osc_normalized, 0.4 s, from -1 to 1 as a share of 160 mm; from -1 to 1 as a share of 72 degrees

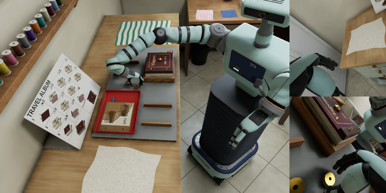R 527 -378 948, 0 0 -100, -90 43 0, 37, tips 13 15 104, 20 64 106, 5 64 106. L 497 260 1205, 0 0 -100, -100 0 0, 81, tips 13 10 103, 18 -89 104, 3 -90 105. Base. Camera 903 391 1798, -32 -58 -75, -82 56 -8

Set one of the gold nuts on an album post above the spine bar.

[-0.005, 0.000, -0.091, 0.000, 0.000, 0.000, 0.09, 0.000, 0.000, 0.000, 0.000, 0.000, 0.000, 0.000, 0.000, 0.000, 0.000, 0.000, 0.000, 0.000, 0.000, 0.000, -1.00, 0.000, 0.000, 0.000, 0.000, 0.000, 0.000, 0.000, 0.000, 0.000, 0.000, 0.000, 0.000]
